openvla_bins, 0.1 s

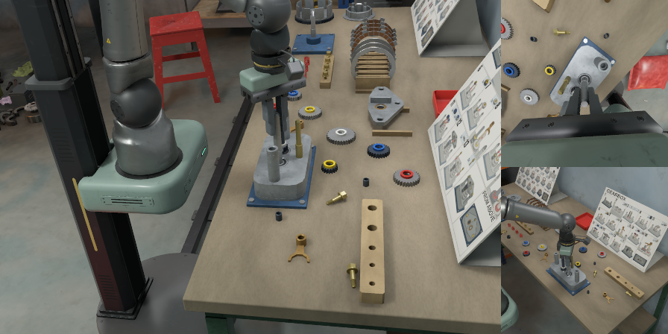R 48 -77 1049, 9 83 55, -87 33 -37, 14. Camera 638, -9 -83 -55

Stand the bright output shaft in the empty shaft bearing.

128 131 130 128 128 128 0
